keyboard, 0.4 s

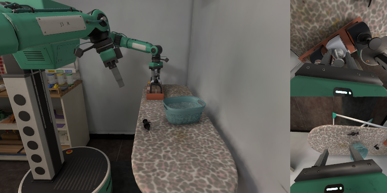R -96 166 616, 33 94 7, -21 0 98, 71. L 80 327 1295, -1 100 -1, -71 -1 -70, 48. Base. Camera 1170, 0 35 94, 100 1 0

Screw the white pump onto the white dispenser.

L> x25
